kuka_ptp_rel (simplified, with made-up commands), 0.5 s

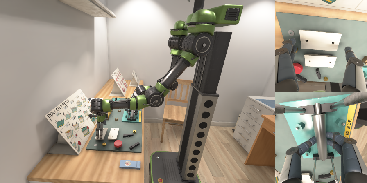R joints -36 -4 100 -25 -63 -139, 447 -9 890, 1 1 -100, -100 0 -1, 21, tips 0 -19 144, 12 19 146, -12 19 146. L joints 11 29 59 40 -95 80, 632 253 910, 1 0 -100, 0 -100 0, 126, tips 0 75 146, 12 -74 146, -12 -74 146. Torso joints 750. Base. Camera 378 1008 1510, 2 -93 -37, -100 -4 3

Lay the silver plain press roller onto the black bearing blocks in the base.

R: PTP_REL {A1 -0.14, A2 0.19, A3 5.46, A4 -1.32, A5 -6.94, A6 1.62}
R: GRIP(23.0)
R: SET_thumb({thumb_x 0.0, thumb_y -7.2, thumb_z 2.6})
R: SET_index({index_x 0.0, index_y 6.8, index_z 2.5})
R: SET_middle({middle_x 0.0, middle_y 7.5, middle_z 2.4})
L: PTP_REL {A1 0.18, A2 0.63, A3 -3.81, A4 -0.09, A5 2.23, A6 -2.07}
L: GRIP(122.0)
L: SET_thumb({thumb_x 0.0, thumb_y -8.0, thumb_z 0.0})
L: SET_index({index_x 0.0, index_y 9.5, index_z 0.2})
L: SET_middle({middle_x 0.0, middle_y 8.9, middle_z -0.1})
